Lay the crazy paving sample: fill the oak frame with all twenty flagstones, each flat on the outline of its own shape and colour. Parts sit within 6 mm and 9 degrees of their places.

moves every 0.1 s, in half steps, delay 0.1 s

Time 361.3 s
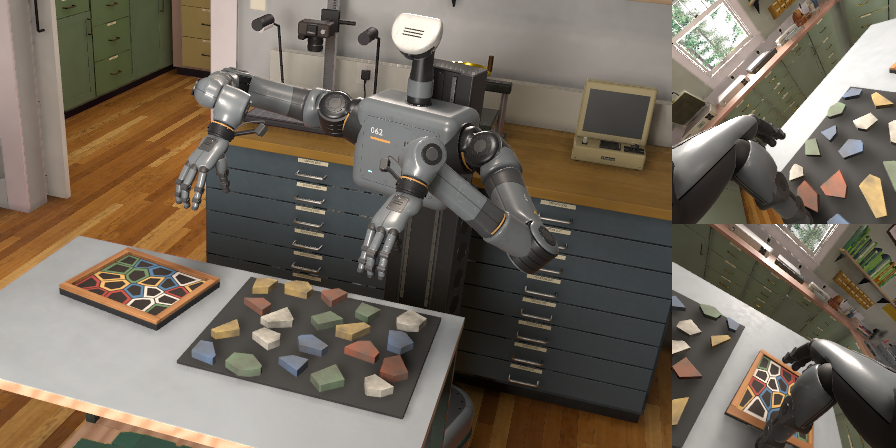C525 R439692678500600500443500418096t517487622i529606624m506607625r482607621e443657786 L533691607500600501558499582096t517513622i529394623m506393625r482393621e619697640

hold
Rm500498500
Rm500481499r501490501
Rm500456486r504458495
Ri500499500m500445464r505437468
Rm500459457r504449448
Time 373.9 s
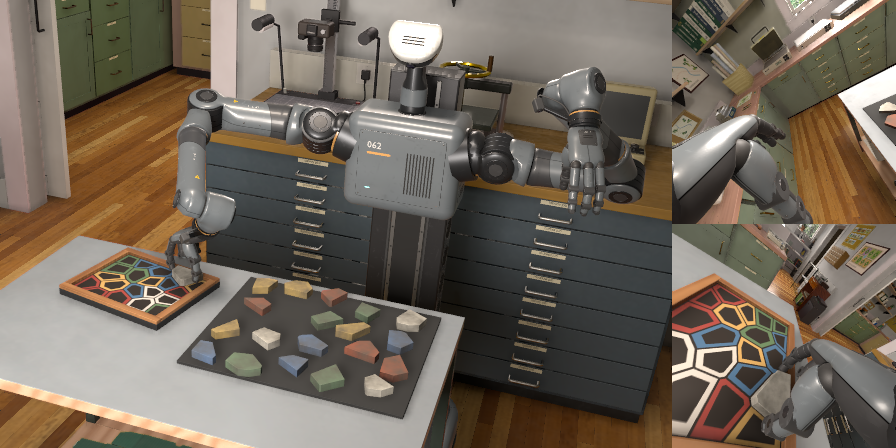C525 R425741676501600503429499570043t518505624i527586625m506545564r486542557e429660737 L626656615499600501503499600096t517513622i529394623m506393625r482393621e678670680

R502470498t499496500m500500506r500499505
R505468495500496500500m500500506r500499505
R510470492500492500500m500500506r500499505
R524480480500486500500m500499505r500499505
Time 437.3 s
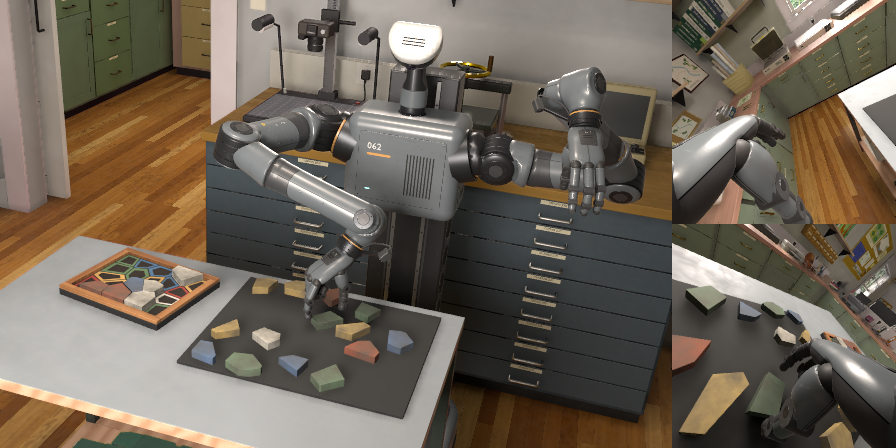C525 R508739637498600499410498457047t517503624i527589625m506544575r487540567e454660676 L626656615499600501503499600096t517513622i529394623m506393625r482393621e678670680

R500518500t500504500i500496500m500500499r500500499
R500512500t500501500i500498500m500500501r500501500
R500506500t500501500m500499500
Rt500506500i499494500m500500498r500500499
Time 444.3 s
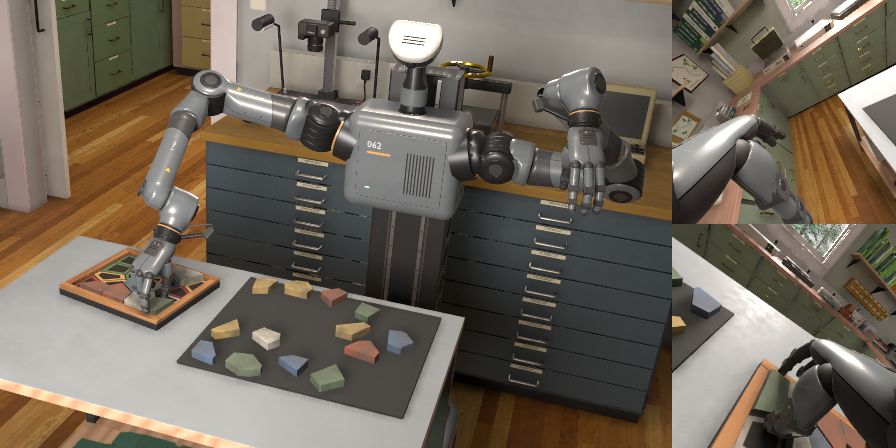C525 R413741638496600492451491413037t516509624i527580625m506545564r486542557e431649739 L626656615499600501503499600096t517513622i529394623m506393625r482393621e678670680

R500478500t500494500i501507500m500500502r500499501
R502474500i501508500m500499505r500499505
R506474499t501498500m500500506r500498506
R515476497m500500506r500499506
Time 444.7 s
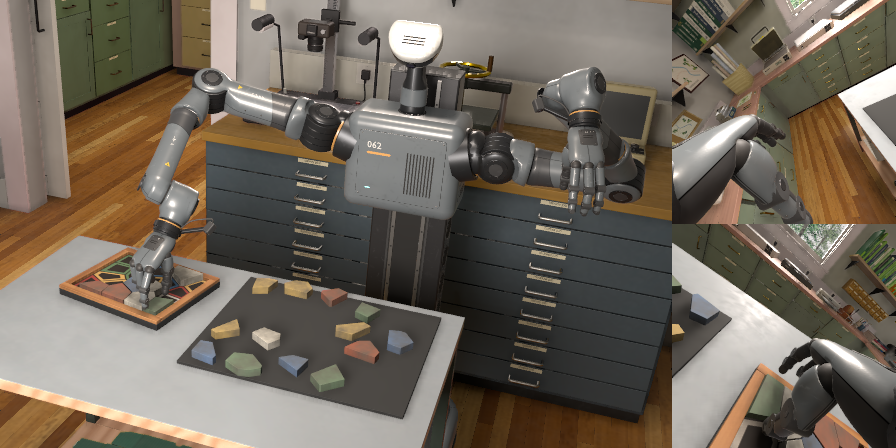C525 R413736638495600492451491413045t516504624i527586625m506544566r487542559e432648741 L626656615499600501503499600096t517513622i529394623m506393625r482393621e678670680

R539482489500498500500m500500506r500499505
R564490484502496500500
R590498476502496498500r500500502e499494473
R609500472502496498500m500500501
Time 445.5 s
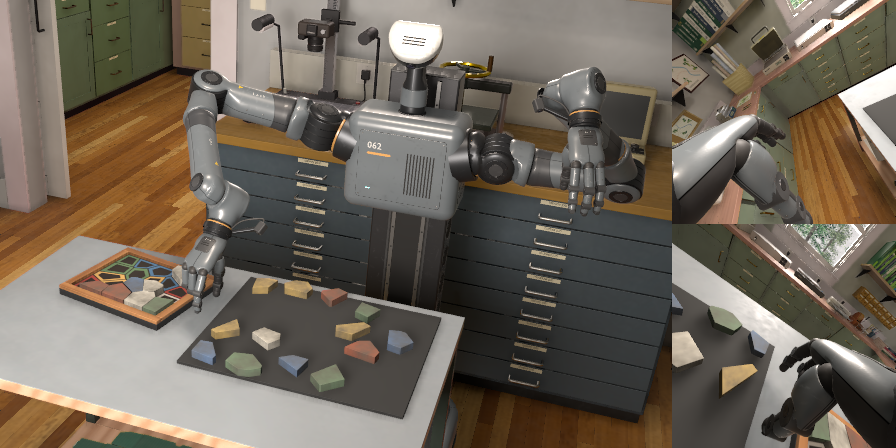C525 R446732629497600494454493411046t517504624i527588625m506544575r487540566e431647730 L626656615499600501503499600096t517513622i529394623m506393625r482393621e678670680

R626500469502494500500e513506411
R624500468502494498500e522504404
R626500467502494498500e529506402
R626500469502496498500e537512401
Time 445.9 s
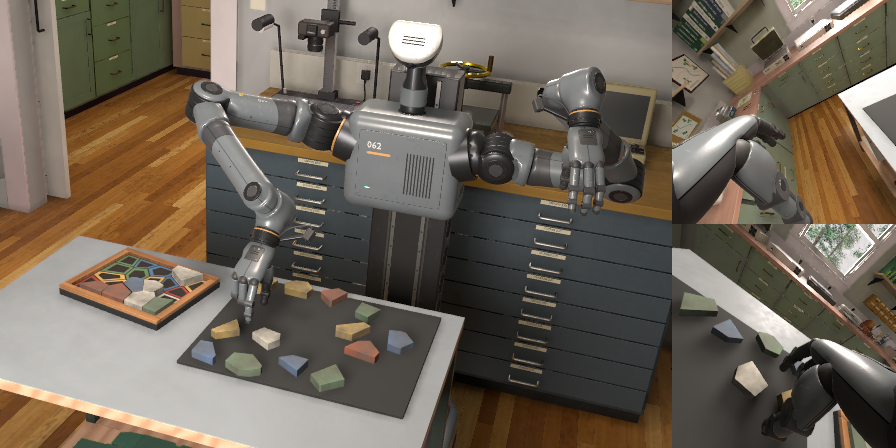C525 R474732622497600495459495409046t517504624i527588625m506544575r487540566e434649711 L626656615499600501503499600096t517513622i529394623m506393625r482393621e678670680

R626500469502496498500e549512399
R624500468502494498500
R622500470
R617500471500496498500
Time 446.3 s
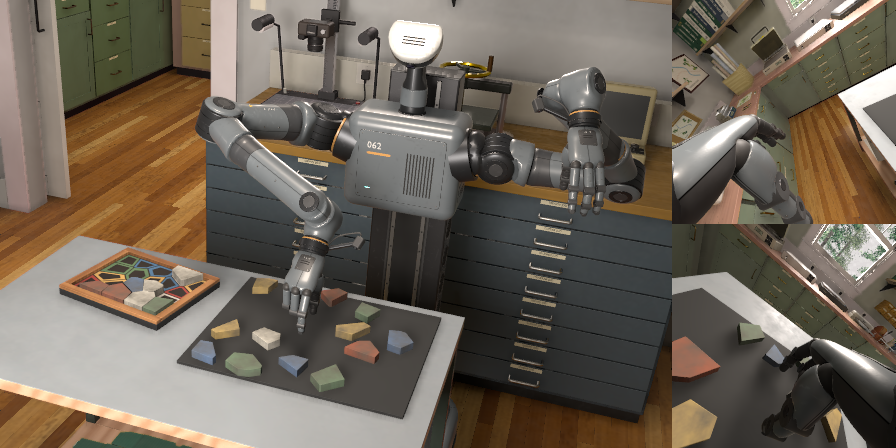C525 R501733615498600497462497408046t517504624i527588625m506544575r487540566e444652689 L626656615499600501503499600096t517513622i529394623m506393625r482393621e678670680

R602502474500494498500
R585504479
R559512487500498500500
R536516492500498500500
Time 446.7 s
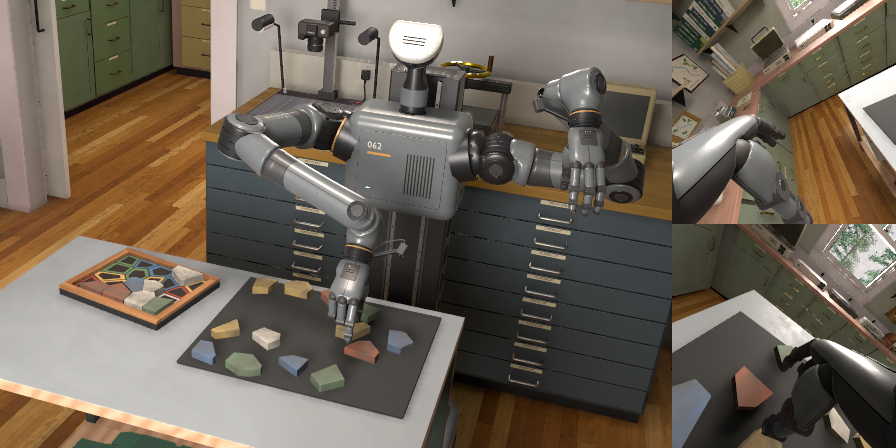C525 R521733610499600498465498406046t517504624i527588625m506544575r487540566e458655674 L626656615499600501503499600096t517513622i529394623m506393625r482393621e678670680

R517518497
R504516499
R500512500
R500506500
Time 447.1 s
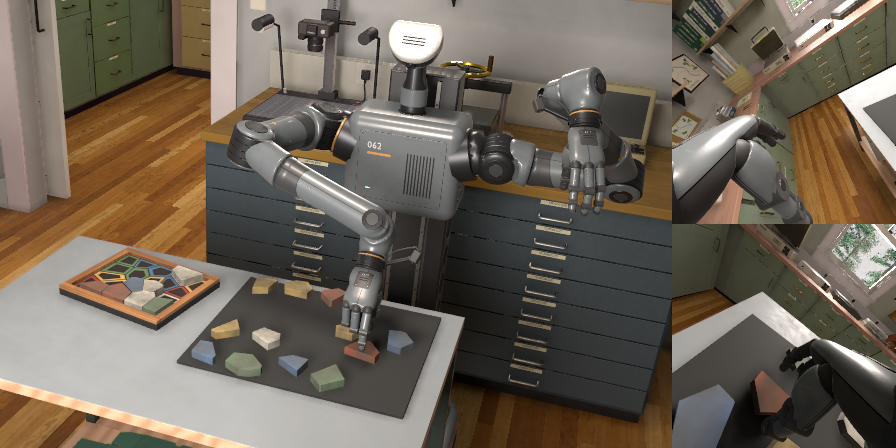C525 R529736608498600498465498406046t517504624i527588625m506544575r487540566e462658670 L626656615499600501503499600096t517513622i529394623m506393625r482393621e678670680

R500502500
hold
hold
R496506499t500503500i500496500
R496514499
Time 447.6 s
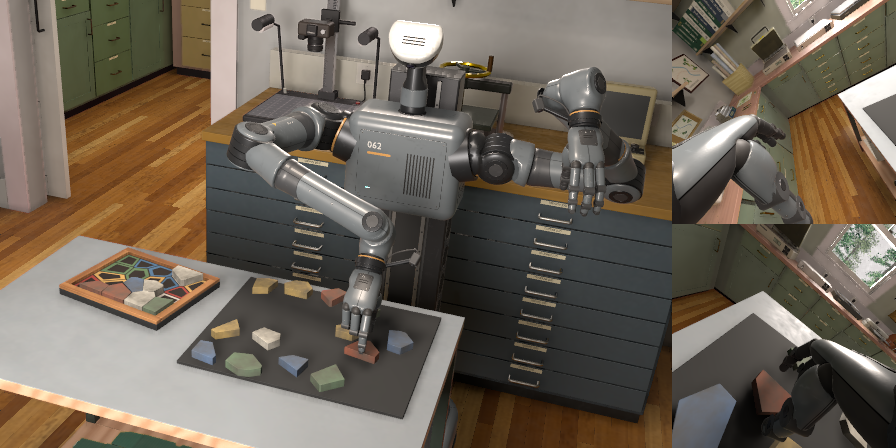C525 R529737608499600498466498406046t517504624i527588625m506544575r487540566e462658670 L626656615499600501503499600096t517513622i529394623m506393625r482393621e678670680

R496520499t500503500i500496500
R498522500t500503500i500497500
R500518500
R502512500t500502500i500498500
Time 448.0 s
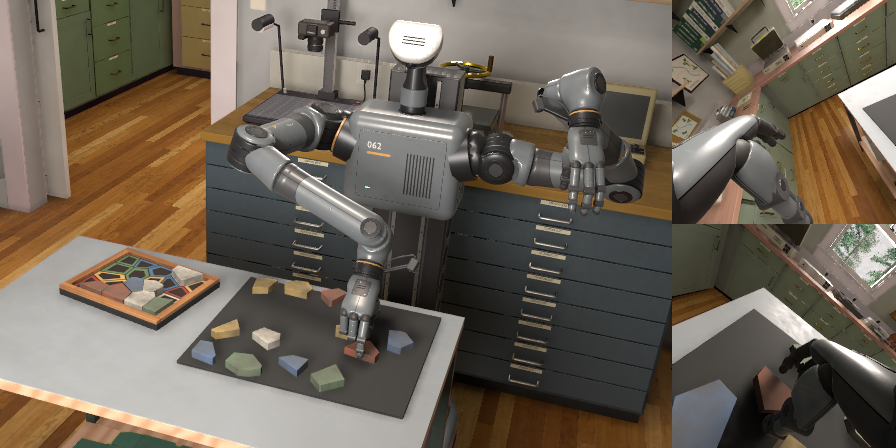C525 R528741608499600498465498406040t517507624i527584625m506544575r487540566e462660670 L626656615499600501503499600096t517513622i529394623m506393625r482393621e678670680

R500506502t500502500
Rt500498500
R500500500t500503500i500495500m500500499r500500499
Rt499500500i500500499m500499500r500500501
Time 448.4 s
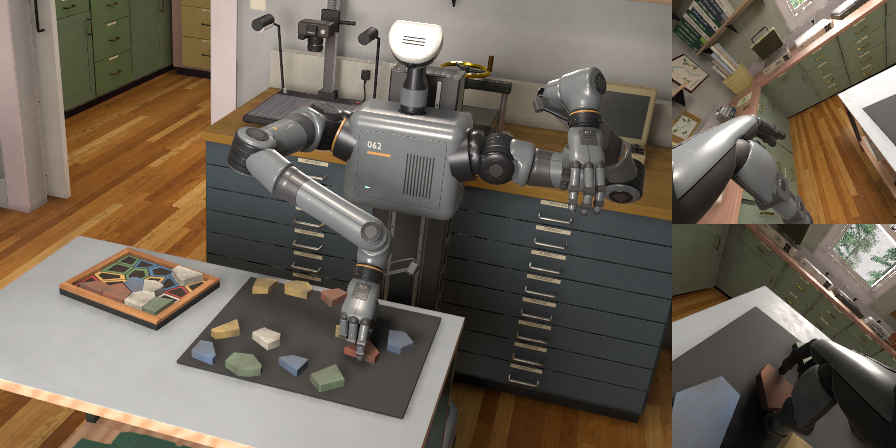C525 R528743608499600498466498406038t517509624i527582625m506544575r487540566e463661670 L626656615499600501503499600096t517513622i529394623m506393625r482393621e678670680

R500500500t500501500i500498500m500499500r500500501
Ri500498500m500500501
Rt500503500i499495501
Ri500495500
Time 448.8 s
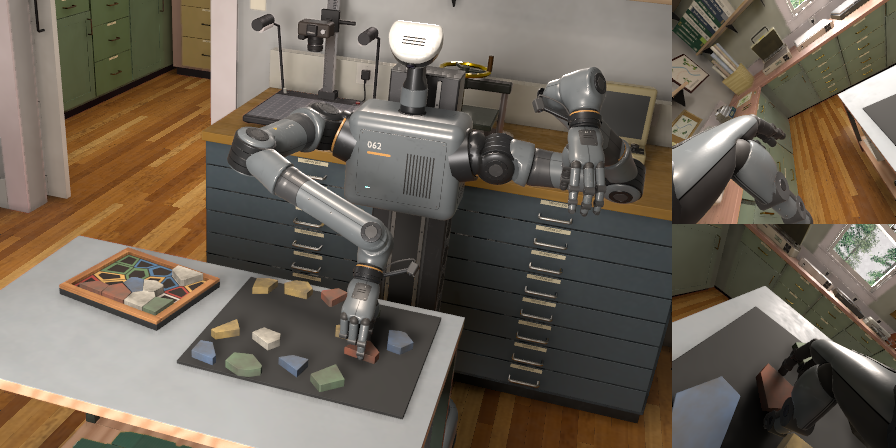C525 R528743608499600498466498406035t517510624i526579625m506543575r487540567e463661670 L626656615499600501503499600096t517513622i529394623m506393625r482393621e678670680

Rt500504500i500495500
Rt500504500i499494500
Rt500504500i500499500
Rt500502499i500497499m500500499r500500499
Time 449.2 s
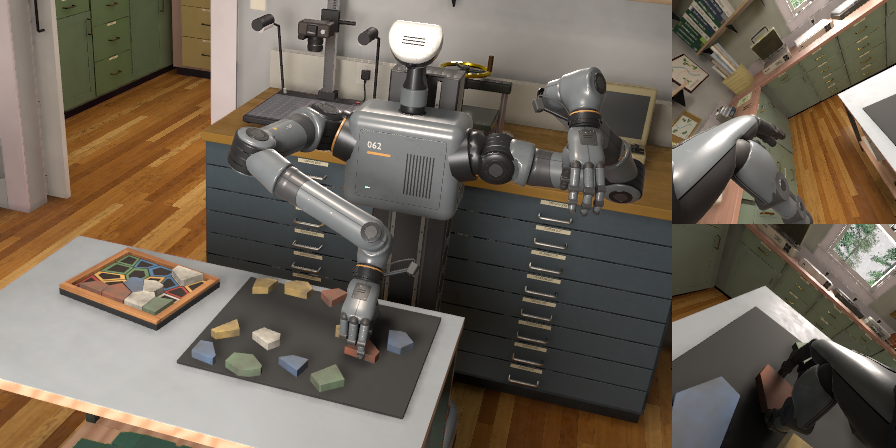C525 R528743608499600498466498406030t517513624i526574626m506544575r487540567e463661670 L626656615499600501503499600096t517513622i529394623m506393625r482393621e678670680

Rt501506499i500493498m500500497r500500497
Rt501507499i500491498
R500498500t501509500i499491499m500500497r500500497
R500490500m500500497r500500497
R500482500m500500497r500500497
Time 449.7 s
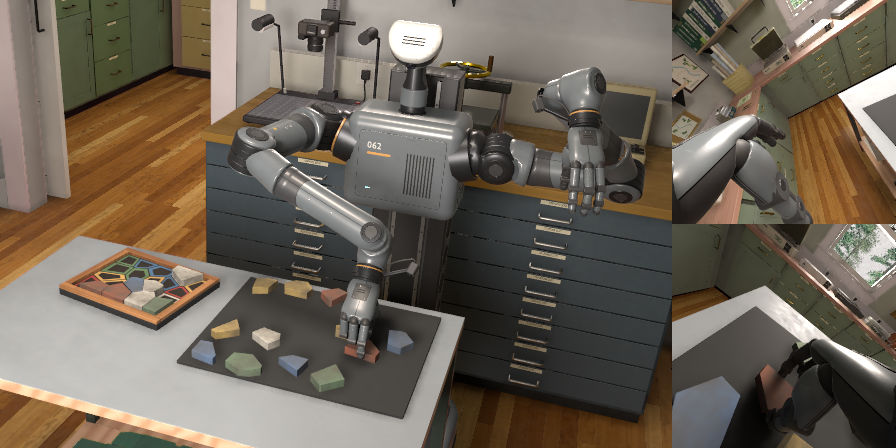C525 R528743608499600498466498406028t517514624i526573625m506544572r487540564e463661670 L626656615499600501503499600096t517513622i529394623m506393625r482393621e678670680

R500472500m500500497r500500497
R500462500
R496460501500502498500t501508499m500500497r500500497
R487464506502506498500
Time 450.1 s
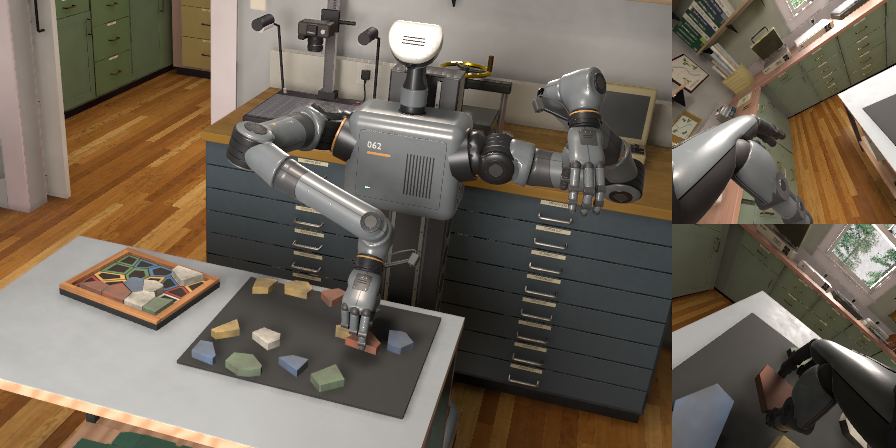C525 R528736608499600498465498406028t516514624i526573625m506544568r487540560e462658670 L626656615499600501503499600096t517513622i529394623m506393625r482393621e678670680

R469476513500510500500m500500497r500501498
R448486519498514500500
R421496530498522500500m500500497r500501499
R400498536500528500500
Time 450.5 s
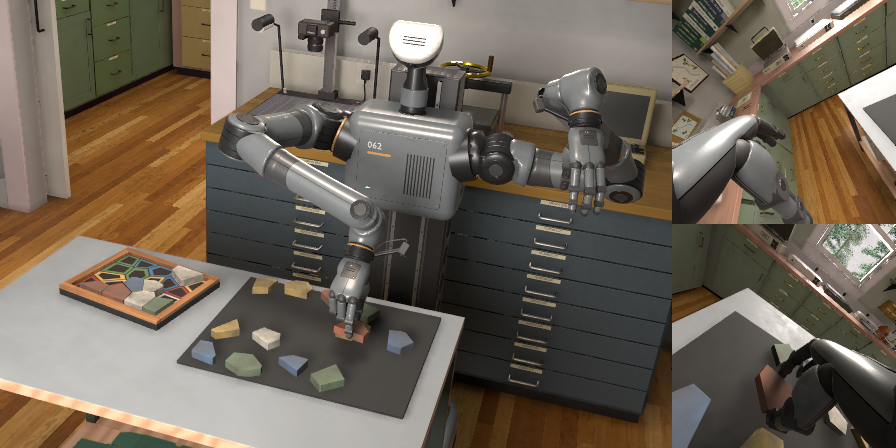C525 R519732611499600497457497410028t516514624i526573625m506544565r487541558e457655674 L626656615499600501503499600096t517513622i529394623m506393625r482393621e678670680

R391500541500530502500m500501499r500501499
R386500544500532502500
R384500543498534502500
R384500543498534502500
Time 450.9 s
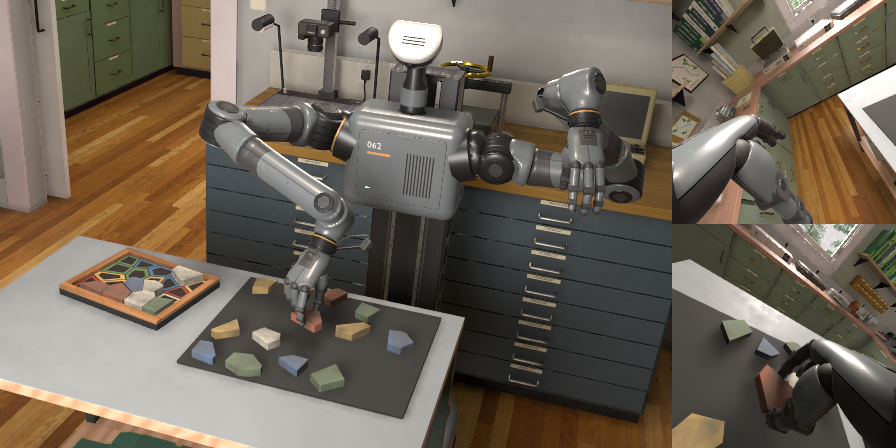C525 R495732620498600497437496422029t516514624i526573625m506545564r486542557e445652688 L626656615499600501503499600096t517513622i529394623m506393625r482393621e678670680

R386500542500534502500
R384500543500534502500
R384498543498534502500
R386498542498532502500
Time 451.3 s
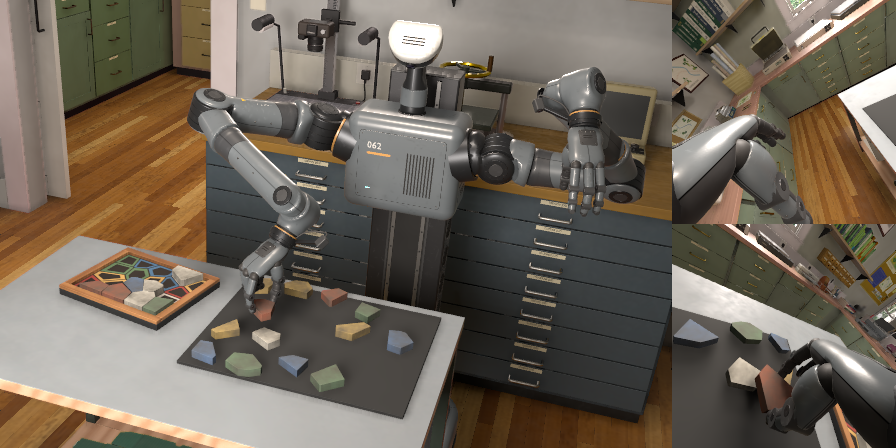C525 R473732628497600496421495439029t516514624i526573625m506545564r486542557e436650704 L626656615499600501503499600096t517513622i529394623m506393625r482393621e678670680

R386500542500532502500e483490570
R382500543500534502500e490488563
R384498541500534502500
R386498542500534502500
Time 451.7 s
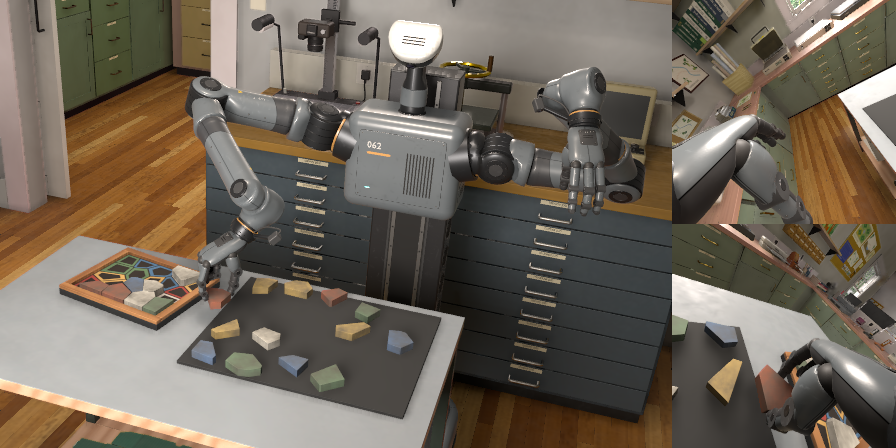C525 R445732639495600495407494463029t516514624i526573625m506545564r486542557e432648721 L626656615499600501503499600096t517513622i529394623m506393625r482393621e678670680

R384498543500534502500
R382498543497534504500
R386498542497532504500
R384500543500534502500
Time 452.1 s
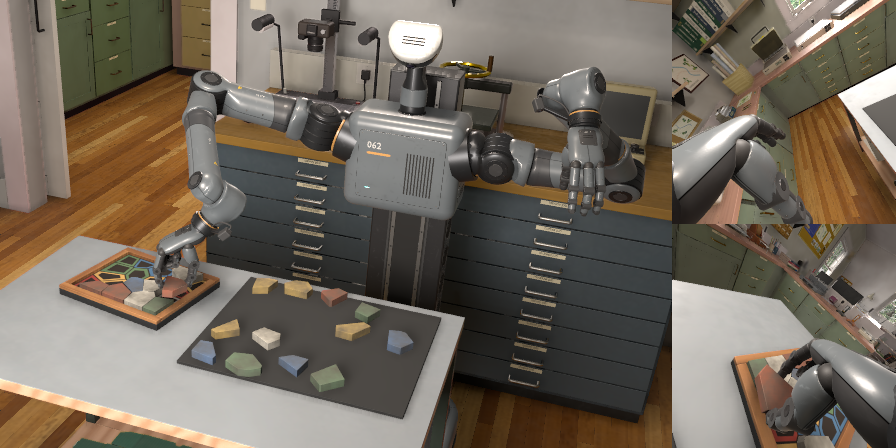C525 R419732649493600496401492488029t516514624i526573625m506545564r486542557e431648732 L626656615499600501503499600096t517513622i529394623m506393625r482393621e678670680

R386498542500534502500
R384498541499534504500
R389498540499532504500
R395500539499530504500
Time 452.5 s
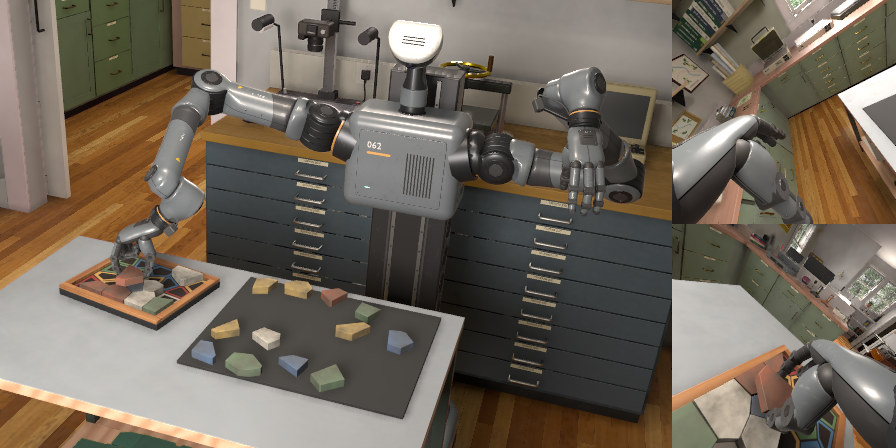C525 R394732658491600497401491513029t516514624i526573625m506545564r486542557e431648737 L626656615499600501503499600096t517513622i529394623m506393625r482393621e678670680

R408500534500526502500e498504487
R423500528500522502500e499502486
R448502519500516502500
R469508513500510502500
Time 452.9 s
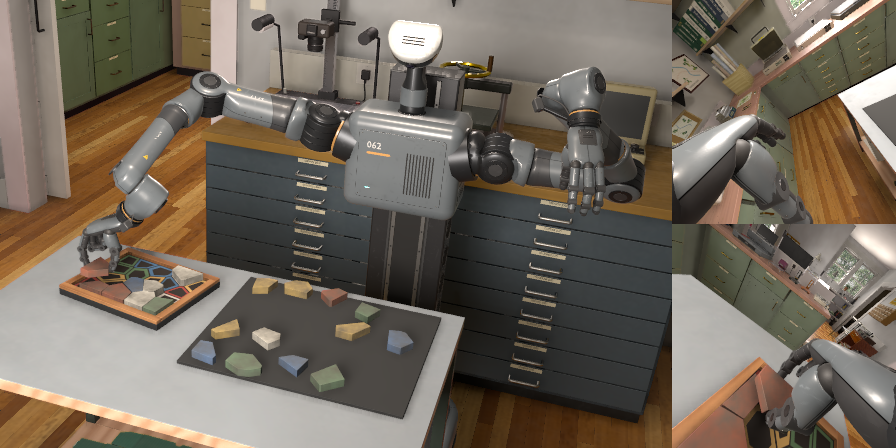C525 R375733665489599499406490532029t516514624i526573625m506545564r486542557e431649735 L626656615499600501503499600096t517513622i529394623m506393625r482393621e678670680

R485508505
R495508503t502508499
R500506502
hold
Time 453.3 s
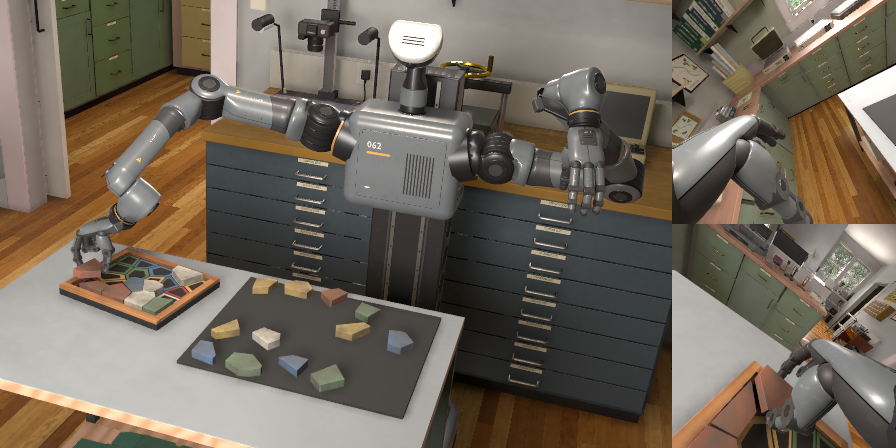C525 R372735666489599499407490534029t516514623i526573625m506545564r486542557e431650733 L626656615499600501503499600096t517513622i529394623m506393625r482393621e678670680

hold
hold
R498498502502504500500
R496498501502508498500
R498500500
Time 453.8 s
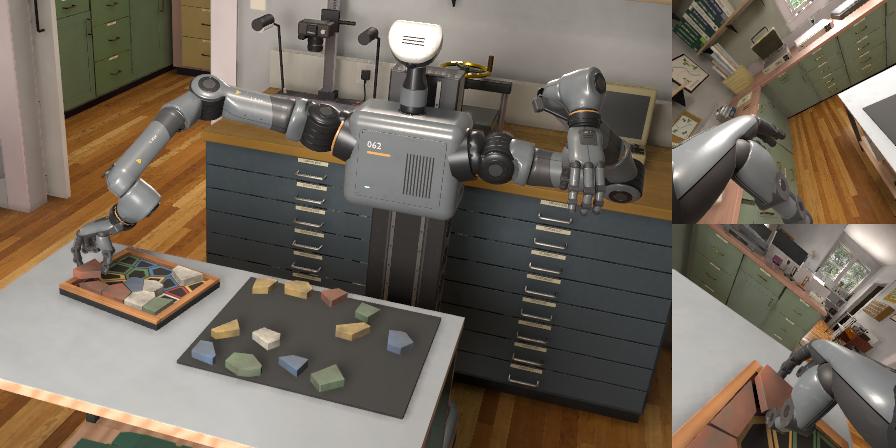C525 R372735667489599500407489535029t517514623i526573625m506545564r486542557e430651733 L626656615499600501503499600096t517513622i529394623m506393625r482393621e678670680

R498504500
R500506502
R500506502
R502508500
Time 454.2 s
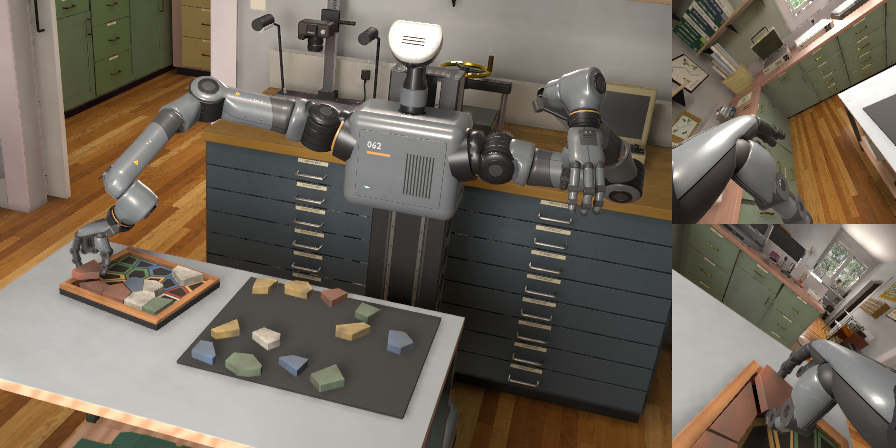C525 R371736667489599501408490538029t517514623i526573625m506545564r486542557e430651732 L626656615499600501503499600096t517513622i529394623m506393625r482393621e678670680

R502508500
R502510498
R500510498
R500508498
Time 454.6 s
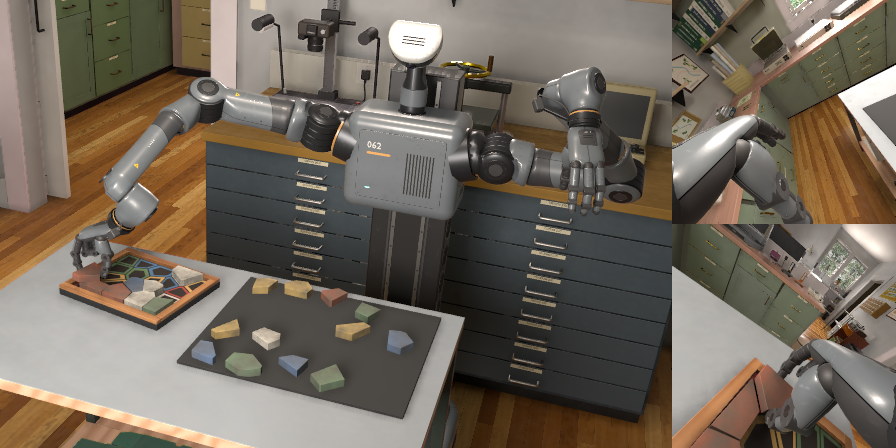C525 R372738667489599501408490537029t517514623i526573625m506545564r486542557e430652731 L626656615499600501503499600096t517513622i529394623m506393625r482393621e678670680

R500508498
R496508497
R494506497
R494504497
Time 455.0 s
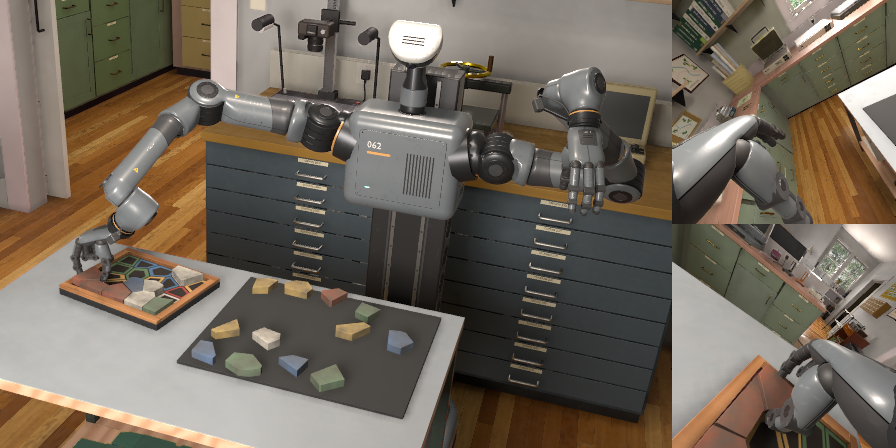C525 R371740666489599501408490537029t517514623i526573625m506545564r486542557e430653730 L626656615499600501503499600096t517513622i529394623m506393625r482393621e678670680

R498504498
R500502500
hold
hold
